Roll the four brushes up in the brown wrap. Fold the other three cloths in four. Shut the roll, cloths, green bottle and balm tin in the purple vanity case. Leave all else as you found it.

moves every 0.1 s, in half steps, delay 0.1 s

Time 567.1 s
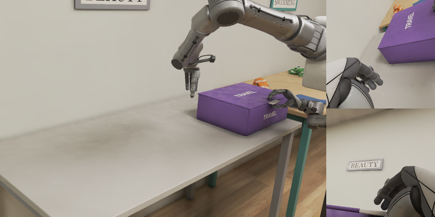C519 R649638704407535488463415538028t515529634i525573635m507572636r489575631e760628642 L539611635506600500492500400085t510500634i525399636m506398635r489398632e547516539

R502510501e510498514
R502512501r499491498
R499512502
R499510502r499489498
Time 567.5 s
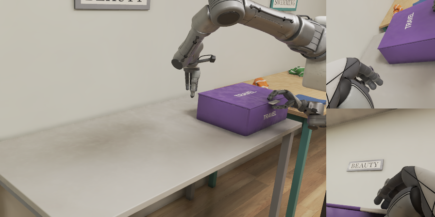C519 R649639704407535488463415537028t515529634i525573635m507573636r489577632e761628644 L539611635506600500492500400085t510500634i525399636m506398635r489398632e547516539

Rr499487498
hold
Rr499486497
Rt500499500m500500499
R499506502r499485496
R499502502t500498500i500501500m500501499
R499498502m500501500
R502496501i500502500m500502500
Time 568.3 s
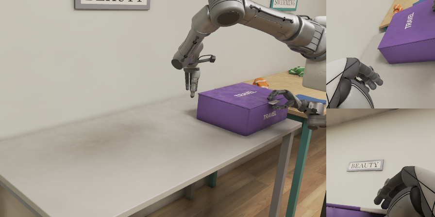C519 R649638704407535488463415537030t515528634i525573635m507574635r488576632e762628644 L539611635506600500492500400085t510500634i525399636m506398635r489398632e547516539

R502496501t500499500
R504496499
R504498499r501491497
Rr501493497
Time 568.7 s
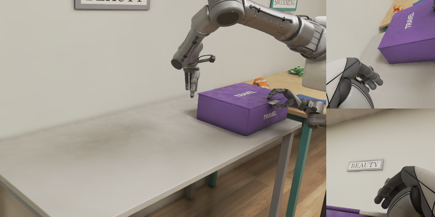C519 R649637704407536487462415538033t515527634i525575635m507575635r488571631e763627644 L539611635506600500492500400085t510500634i525399636m506398635r489398632e547516539

Rr501494498
Rr500495498
Rt500499500i500501500m500501501r500498499 Li500499500r500499500
Rr500499499
R504500499t500498500i500502500m500502500r500501500 Lt500501500m500499500
R506498500t500497500i500503500m500502500r500503500
R508498501t500499500i500501500m500501500 Lt500501500i500499500r500499500
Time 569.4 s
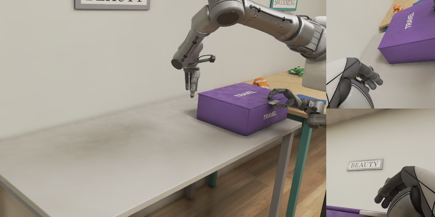C519 R649637704408536487462416538037t514524634i525577635m507577635r489573630e763627644 L539611635506600500492500400087t510501634i525398636m506397635r489397632e547516539

R510498501t499496500i500504500m500504500r500507501
R512498502t500499500i500501500m500501500 Lt500501500i500498500m500499500r500498500
R514496502t499496500i500504500m500504500r500508501
R514496502t500499500i500501500m500501500r500503500 Lt500501500m500498500
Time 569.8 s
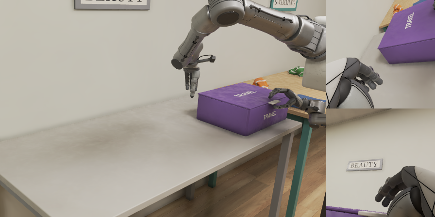C519 R651637704408536487462416539042t514522634i525580636m507580635r489580631e764626644 L539611635506600500492500400089t510502634i525396636m506397635r489396632e547516539

R514498502t499496500i500504500m500504500r500505500 Lt500501500
R516498503t500499500i500501500m500501500r500501500 Lt500501500i500499500r500499500
R523496506t499496500i500504500m500504500r500504500 Lt500501500m500499500
R530496505t500499500i500501500m500501500r500501500 Lt500501500i500499500m500499500r500498500
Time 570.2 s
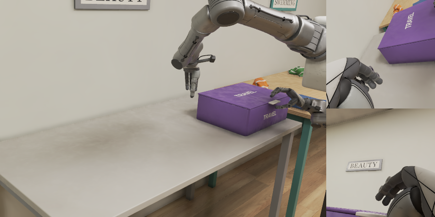C519 R654636705408536487462416539048t513519634i525583636m507583635r489584631e766625644 L539611635506600500492500400092t510503634i525395636m506395635r489395632e547516539

R536494505498498499500t499496500i500504500m500504500r500504500
R541494509496500499500t500499500i500501500m500501500r500501500 Lt500501500i500499500m500499500
R546492513497500497500t499496500i500504500m500504500r500504500 Lm500499500
R545490517497500497500t500499500i500501500m500501500r500501500 Lt500501500i500499500m500498500r500499500
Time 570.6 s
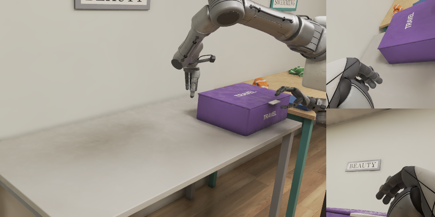C519 R662635707408537486461417540054t513516634i525586636m507586636r489587631e772621644 L539611635506600500492500400094t510504633i525394636m506394635r488393632e547516539

R544488519497500497500t499496500i500504500m500504500r500504500 Lt500501500i500499500
R541486522497500497500t500499500i500501500m500501500r500501500 Lr500499500
R539480528496502494500t499496500i500504500m500504500r500504500e528478511 Lt500501500i500499500m500499500r500498500
R542472533494504492500t500499500i500501500m500501500r500501500e532474512 Lt500501500
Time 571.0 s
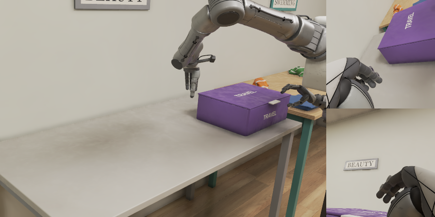C519 R671632712409540486458420542060t512513634i525589636m507589635r489590631e779616646 L539611635506600500492500400097t509505633i525392636m506392635r488392632e547516539

R544462533495506488500t499495500i500504500m500504500r500504500 Lt500502500i500498500m500498500
R543456535494508485500t500498500i500501500m500501500r500501500 Li500499500m500499500
R543454537495510484500t499495500i500504500m500504500r500504500 Lt500502500i500499500m500498500r500498500
R542454539495510484500t500498500i500502500m500502500r500501500
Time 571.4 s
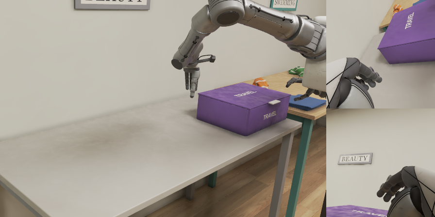C519 R680624719414549488452427548067t512509634i525592636m507592635r489593631e789607651 L539611635506600500492500400100t509508633i525391636m506391635r488390632e547516539

R540450540495510484500t499496500i500505500m500505500r500505500 Lt500501500i500499500m500498500
R538446544495510482500t500498500i500502500m500502500r500502500 Li500499500
R538444546496510480500t499495500i500504500m500505500r500505500 Lt500501500i500499500m500498500r500498499
R535442547496510480500t500498500i500502500m500502500r500502500 Li500499500
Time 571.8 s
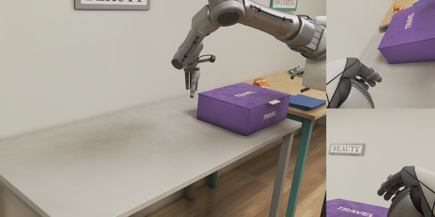C519 R688613729421560492446436554075t511506634i525596636m507596636r489597631e801591660 L539611635506600500492500400104t509509633i525389635m506389635r488389632e547516539

R531446546496510480500t499495500i500505500m500505500r500505500 Lt500501500
R528450543495510482500t500497500i500503500m500502500r500503500 Li500499500m500499500r500499500
R522458535497508484500t499495500i500505500m500505500r500505500 Li500499500
R515468524499506489500t499493500i500507500m499507500r500507500
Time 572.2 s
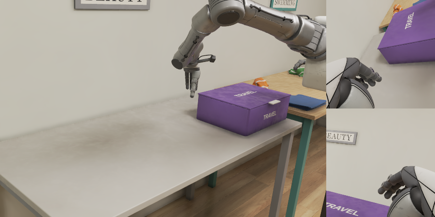C519 R695603738429571494441446560084t510501634i525601636m507601636r489602631e809571671 L539611635506600500492500400104t509510633i525388635m507388635r488387631e547516539

R509482511500504494500t499491499m499510499r500509500
Rt499492499i499506500m500509500r500508500
Ri500506499r500505500
Ri500504499r500503500
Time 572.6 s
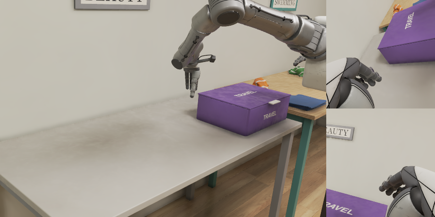C519 R696601740432573495440448561104t509490633i525611635m507612635r488612631e810567673 L539611635506600500492500400104t509510633i525388635m507387635r488387631e547516539

hold
hold
R500500500 L501500498
hold
R501500498
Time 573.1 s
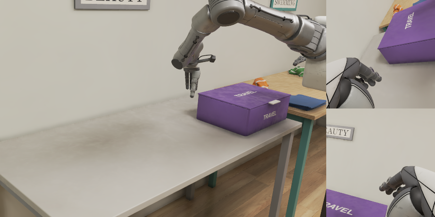C519 R695601740431573495440448561104t509490633i525610636m507613636r488613631e810567673 L539611635506600500492500400104t509510633i525388635m507387635r488387631e547516539

L501498498
hold
hold
hold
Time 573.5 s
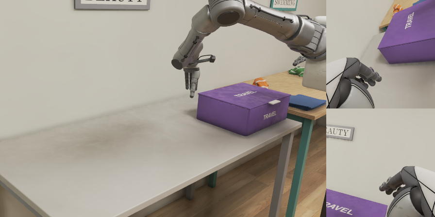C519 R695601740431573495440448561104t509490633i525610636m507613636r488613631e810567673 L539611635506600500492500400104t509510633i525388635m507387635r488387631e547516539

hold
hold
hold
hold
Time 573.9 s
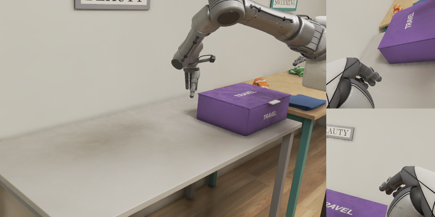C519 R695601740431573495440448561104t509490633i525610636m507613636r488613631e810567673 L539611635506600500492500400104t509510633i525388635m507387635r488387631e547516539

done
